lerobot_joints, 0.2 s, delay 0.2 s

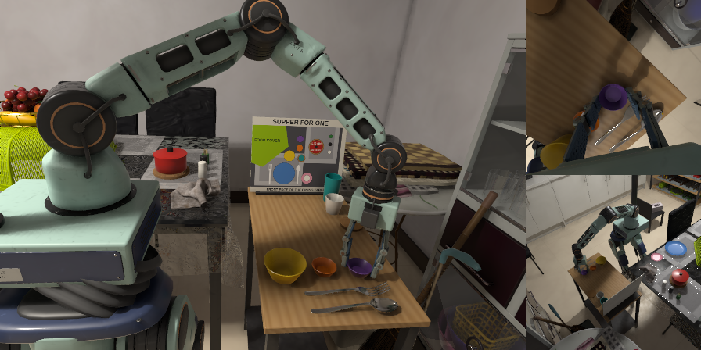R joints 67 60 -32 84 38 48 -77, 53 -570 775, 0 1 -100, -58 -82 0, 57. Torso joints 339. Base. Camera -494 -247 1248, 91 -12 -41, -10 -99 6
{"j1.pos": 66.9, "j2.pos": 59.8, "j3.pos": -32.4, "j4.pos": 83.5, "j5.pos": 38.0, "j6.pos": 48.3, "j7.pos": -76.9, "grip.pos": 42, "t1.pos": 338.7, "forward.pos": 0.0, "left.pos": 0.0, "turn_left.pos": 0.0}

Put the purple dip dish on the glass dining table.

{"j1.pos": 65.9, "j2.pos": 55.7, "j3.pos": -34.0, "j4.pos": 84.2, "j5.pos": 35.8, "j6.pos": 51.6, "j7.pos": -75.6, "grip.pos": 32, "t1.pos": 338.6, "forward.pos": 0.1, "left.pos": 0.0, "turn_left.pos": 0.0}
